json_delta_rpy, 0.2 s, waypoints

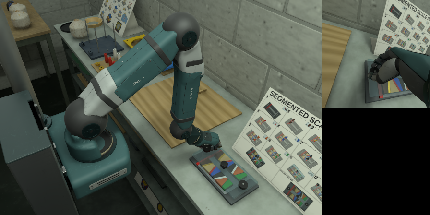R 492 -21 57, 17 26 -95, 88 -48 2, 22, tips 19 28 124, 24 63 125, 6 67 125. Base. Camera -55 -600 939, 38 65 -65, 86 -52 -2

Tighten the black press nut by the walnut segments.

{"arm": {"position": {"x": -2.2, "y": -4.1, "z": -2.0}, "rotation": {"roll": 1.3, "pitch": 0.8, "yaw": -2.5}, "grip": 0.08, "thumb": {"thumb_x": 1.0, "thumb_y": 11.0, "thumb_z": -3.0}, "index": {"index_x": 0.0, "index_y": -3.0, "index_z": -1.0}, "middle": {"middle_x": 0.0, "middle_y": -6.0, "middle_z": -2.0}}}
